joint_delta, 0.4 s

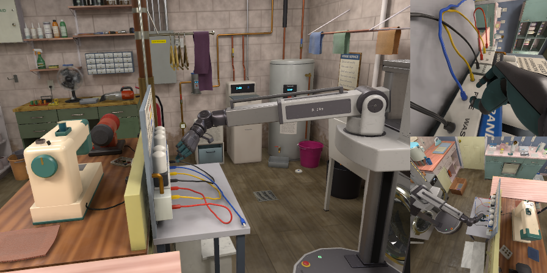R joints 12 83 207 59 -63 -143, 846 -11 115, 74 9 -66, -9 99 3, 9, tips 15 27 122, 15 68 123, 6 34 80, -8 29 73, -18 31 65. Torso joints 699. Base. Camera 727 1209 591, 0 -96 -30, -100 1 -4

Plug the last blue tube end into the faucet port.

R469507466481531694501t500500500i500500500m500502505r500501504l500501504 B500500500
